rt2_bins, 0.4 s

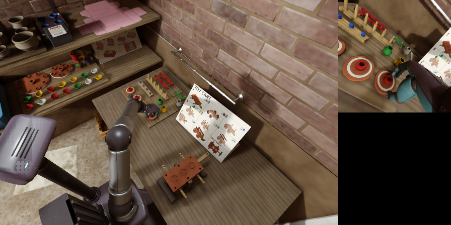R 483 402 854, 0 0 -100, 100 -1 0, 45, tips 15 16 124, 23 75 125, 6 77 125, -10 41 66, -21 39 60. Base. Camera 164 -252 1865, 34 48 -81, 81 -59 -1

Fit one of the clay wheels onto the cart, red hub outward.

0 137 138 132 128 128 128 134 128 128 128 128 131 128 128 128 128 128 128 128 128 128 128 128 128 128
